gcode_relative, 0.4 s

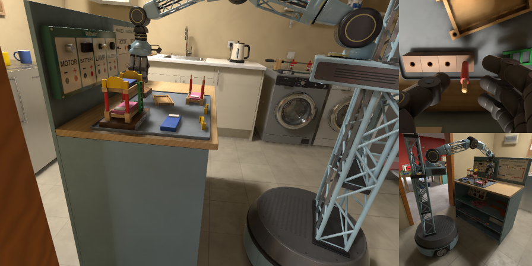R 953 179 935, 0 -1 -100, -34 94 -1, 41, tips 0 -34 176, 30 31 178, 0 31 178, -30 31 178. Base. Camera 185 1088 1139, 38 -83 -40, -89 -44 8

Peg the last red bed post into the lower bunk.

G91 G1 X0.3 Y-0.4 Z-10.7 A0.1 B-0.3 C0.0 S11.3
M100 (thumb) 0.0 8.6 0.1
M100 (index) 0.0 -8.4 0.1
M100 (middle) 0.0 -8.7 0.1
M100 (ring) 0.0 -8.4 0.1
